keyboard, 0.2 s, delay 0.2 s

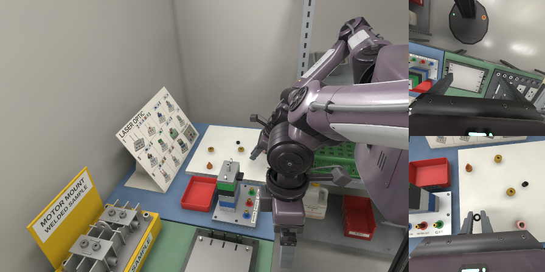R 131 703 883, -48 86 15, 30 0 96, 16. L 109 479 349, 0 100 0, -12 0 -99, 110. Base. Camera 782, -5 56 83, 100 9 0

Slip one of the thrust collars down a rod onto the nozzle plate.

R> a10 r24 s35 x16
